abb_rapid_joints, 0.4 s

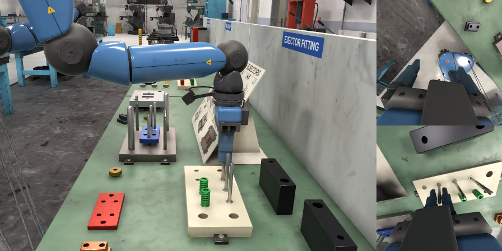R joints 22 13 80 0 -93 15, 484 -378 88, 0 0 -100, -60 -80 0, 17. L joints 20 2 111 0 -113 -20, 417 336 182, 0 0 -100, 0 -100 0, 94. Torso joints 832. Base. Camera -37 -916 398, 58 76 -31, 80 -60 2
T_ROB_R: MoveAbsJ [21.8,12.7,80.5,-0.1,-93.2,14.8], vmax, fine, tool0;
T_ROB_R: g_MoveTo 16.7;
T_ROB_L: MoveAbsJ [19.6,2.2,110.9,0.0,-113.1,-19.6], vmax, fine, tool0;
T_ROB_L: g_MoveTo 94.0;
Set_torso [831.8];
Set_base [0.0,0.0,0.0];

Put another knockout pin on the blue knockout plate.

T_ROB_R: MoveAbsJ [21.8,12.7,80.4,-0.1,-93.0,14.8], vmax, fine, tool0;
T_ROB_R: g_MoveTo 0.0;
Set_base [0.0,-0.2,0.0];
